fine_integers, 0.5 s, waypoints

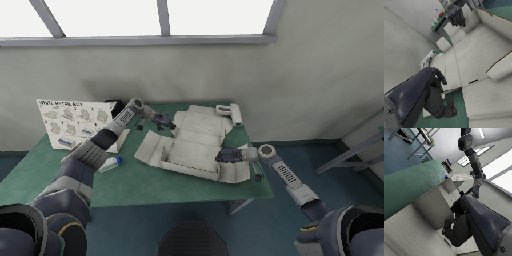R 444 -148 811, 29 36 -89, -1 93 38, 0, tips 18 36 105, 19 52 108, 6 45 62, -10 43 56, -22 42 51. L 630 152 852, 16 -8 -98, -2 100 -9, 21, tips 17 -21 106, 17 -72 107, 6 -43 74, -10 -40 66, -21 -39 60. Base. Head 0 48. Camera 112 0 1449, 67 0 -75, 0 -100 0
44395,-14763,81146,704,28001,5485,0,1773,3612,10519,1908,5182,10817,646,4514,6245,-991,4296,5619,-2177,4162,5118,62996,15189,85168,-391,29834,-1291,2148,1656,-2140,10640,1697,-7235,10727,645,-4339,7394,-966,-4033,6582,-2086,-3929,5966,0,0,0,5,8389

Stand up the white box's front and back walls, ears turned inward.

44370,-14814,80770,605,28001,5540,0,1893,5228,9799,2403,3185,9024,646,4518,6239,-1002,4322,5608,-2111,4078,5180,67800,13022,84125,-1416,28117,-3119,1490,1658,-2558,10518,1714,-6543,10603,646,-4340,7406,-971,-3963,6518,-2089,-3930,5851,-8,2,0,7,8387
